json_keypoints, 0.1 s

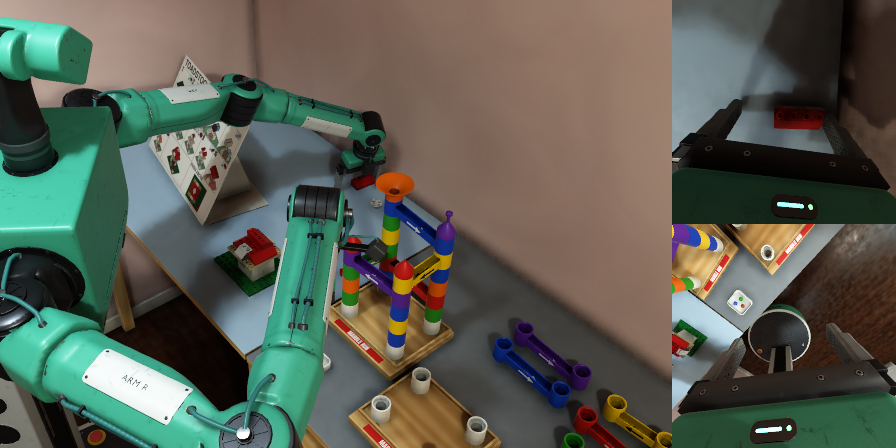R 485 -129 368, 0 0 -100, 0 -100 0, 110. L 644 668 19, -10 23 -97, 92 38 -1, 110. Base. Camera 436 -921 1234, 7 75 -65, 100 -8 2
{"right": {"points": [484.9, -129.2, 488.2, 484.6, -64.4, 368.1, 484.5, -194.4, 368.4]}, "left": {"points": [656.7, 640.4, 135.0, 704.3, 692.9, 18.4, 584.2, 643.2, 19.4]}, "base": [0.0, 0.0, 0.000]}

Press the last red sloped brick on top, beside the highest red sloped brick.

{"right": {"points": [484.6, -129.4, 488.3, 484.4, -64.5, 368.2, 484.3, -194.5, 368.3]}, "left": {"points": [657.3, 639.5, 133.1, 705.1, 692.1, 16.6, 584.9, 642.4, 17.4]}}
